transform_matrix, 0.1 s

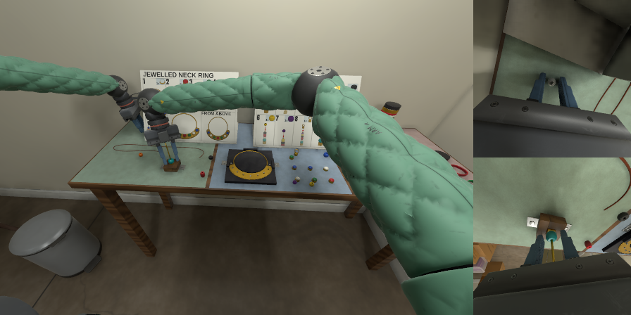R 611 319 41, -31 -21 -93, 55 -83 0, 33. L 844 565 15, 4 -20 -98, -97 -23 0, 26. Head 7 41. Camera 147 17 488, 75 9 -66, 12 -99 0
right matrix: 0.775 0.551 -0.310 0.611 0.511 -0.835 -0.207 0.319 -0.372 0.002 -0.928 0.041; gripper: 0.033
left matrix: 0.224 -0.974 0.045 0.844 -0.952 -0.228 -0.204 0.565 0.209 0.003 -0.978 0.015; gripper: 0.026
head: 0.120 0.709

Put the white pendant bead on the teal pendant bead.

right matrix: 0.776 0.551 -0.309 0.611 0.510 -0.835 -0.207 0.320 -0.372 0.003 -0.928 0.040
left matrix: 0.224 -0.974 0.046 0.844 -0.952 -0.228 -0.203 0.564 0.208 0.002 -0.978 0.015; gripper: 0.009
